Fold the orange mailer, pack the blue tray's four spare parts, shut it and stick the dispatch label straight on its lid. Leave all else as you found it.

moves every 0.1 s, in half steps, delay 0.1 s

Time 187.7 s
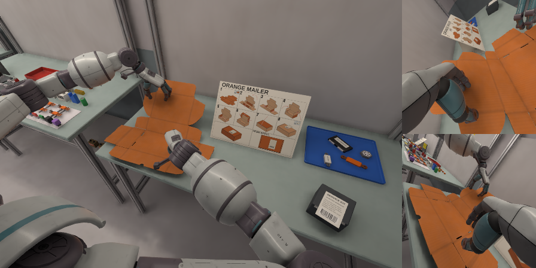C545 R460661393488593535470463588040t522528653i530589654m506588654e547619262 L435649480494599514400493507066t522485653i530399654m506399654e316603421

R378524454531472515500e479562481
R385532459527480516500e467586483
R410540473522486512500
R434552485516490509500
R463558498
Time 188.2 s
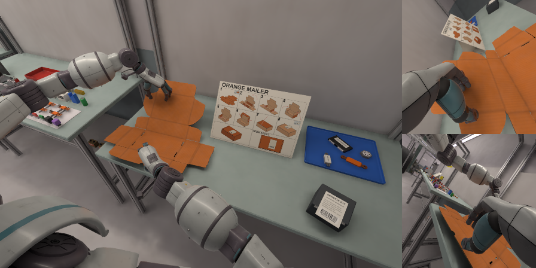C545 R432668384471580552460440569040t522528653i530589654m506588654e541635258 L435649480495599515400493507066t522485653i530399654m506399654e316604421

R479558506
R491540506
hold
hold
hold
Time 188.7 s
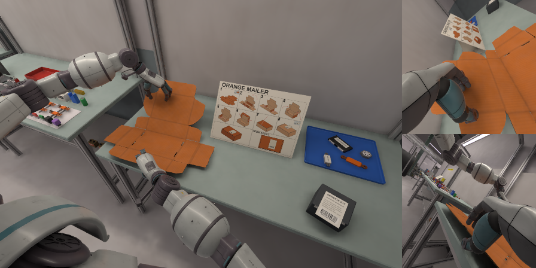C545 R428678384469579553460438568040t522528653i530589654m506588654e535647256 L435650481495599515400493507066t522485653i530399654m506399654e316604421

hold
hold
hold
L497498496
L497496494
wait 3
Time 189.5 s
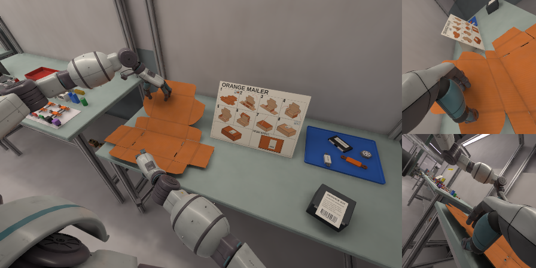C545 R428678384469579553460439568040t522528653i530589654m506588654e535646256 L435649480495599515400493507066t522485653i530399654m506399654e315604421

R502502514500502500500
R505502528 L499496494
R508502533500502500500 L490482467500502500500
R509500529 L481468436500504500500
R505498517 L471464412e435482489
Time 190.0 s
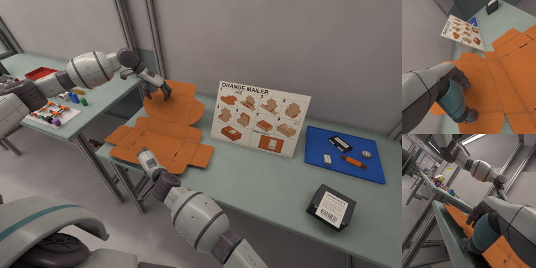C545 R429678389469579553461439568040t522528653i530589654m506588654e535647259 L434648477495599515401493508066t522485653i530399654m506399654e313603421

L467476400498500500500e428486484
L468526398491492497500e432512479
L473582403485486496500e437540474
L476614407481482495500e440554470
L479614410483482493500e442554467
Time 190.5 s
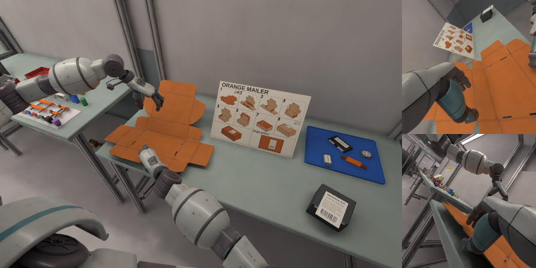C545 R429678391469579553461438568041t522528653i530589654m506588654e535647261 L427650452495599511400495504066t522485653i530399654m506399654e296604416

L481604426487486494500e456548471
L487596447491492495500e474544478
L494586475495496497500e487538484
L498586490e500536490
L500568500
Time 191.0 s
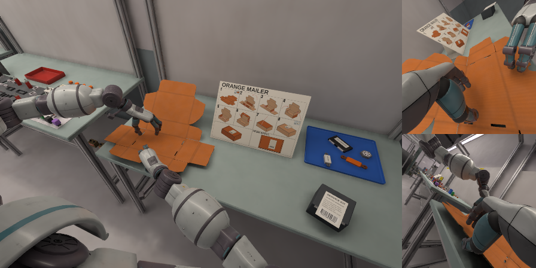C545 R429678391469579553461439568041t522528653i530589654m506588654e535647261 L423677436499600501400499493066t522485653i530399654m506399654e287617410

L500550502
Rt499503500 L496540501t499499500
R503494506t499504500
R511468527496504499500t499505500 Li500498501m500499501
R521440549491508495500t499506499
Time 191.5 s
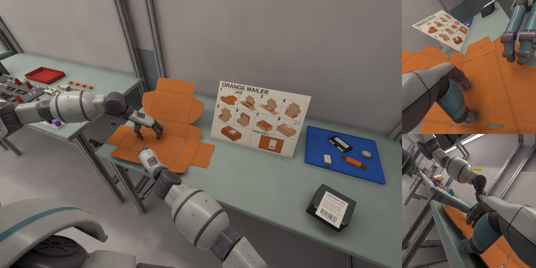C545 R429678391469579554461438568044t522524654i530589654m506588654e535647261 L423682436500600501400500493066t522486653i530400654m506399654e288620409

R532438578486510492500t497508499 Lt499498501
R541462598482512491500t496509498e517450601 Li500497501
R544494604482514491500t495508499e506466594
R540516593485514493500e495482578
R526520558491510493500t494503499
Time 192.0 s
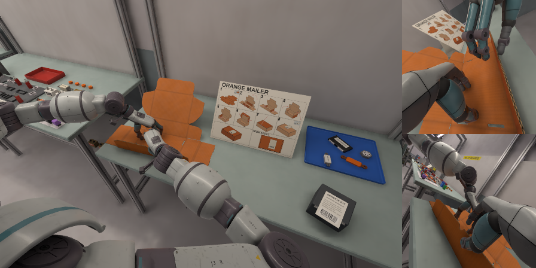C545 R437667408479586547465449578038t525530653i530589654m506588654e538638281 L423682436500600500400500493066t522485654i530400655m506399655e288620409

Rt493501499 Li500497501
R508504509500500498500 Lm500499501
R505504507t494500500 Li500496500m500498500
Rt496499500 Lt499498499i501496500
Rt496498500 Li501496500
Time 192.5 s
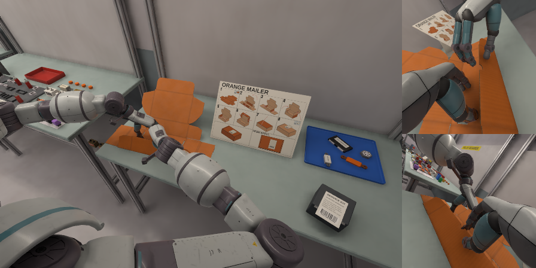C545 R440669414482588544467453582037t521531653i530589654m506588654e538637287 L423682436501600500400501493065t522485654i529400655m506399655e287620409

R506504513500498500500 Li501496500
R509502519500496500500t497497500
R510506523500496500500 Lt498498501
R510512523t498499500 Li501496501
hold
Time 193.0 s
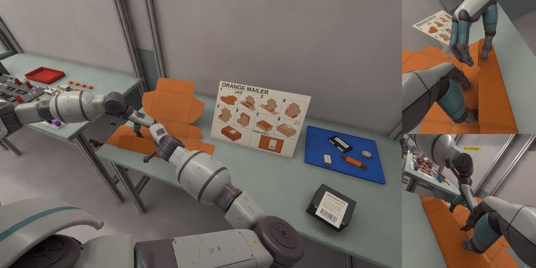C545 R441669416482588543465453581041t520527653i530589654m506588654e538636288 L423682436501600500400501493066t522485653i530399654m506398654e287620409

R507506505500498500500t499500500
R509480470498490498500 Lm500500501
R514456437495480497500 Lt498499500
R517448432493474497500t499500500e543408456
R517458446491468497500e535412468
